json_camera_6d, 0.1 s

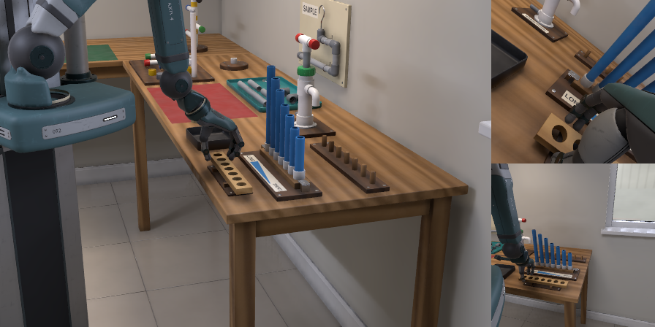R -66 -22 1739, -4 89 46, 96 -9 27, 43, tips 15 18 124, 24 75 125, 6 76 125. Base. Camera 1408, 0 -94 -34
{"arm": {"position": [-0.066, -0.022, 1.739], "rotation": [-0.285, -0.447, 0.848, 0.958, -0.094, 0.273], "gripper": 0.043, "thumb": [0.015, 0.018, 0.124], "index": [0.024, 0.075, 0.125], "middle": [0.006, 0.076, 0.125]}, "base": [0.000, 0.000, 0.000]}

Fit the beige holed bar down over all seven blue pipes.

{"arm": {"position": [-0.067, -0.017, 1.742], "rotation": [-0.284, -0.445, 0.849, 0.958, -0.094, 0.271], "gripper": 0.035, "thumb": [0.015, 0.022, 0.124], "index": [0.024, 0.071, 0.125], "middle": [0.006, 0.071, 0.125]}, "base": [0.000, 0.000, 0.000]}
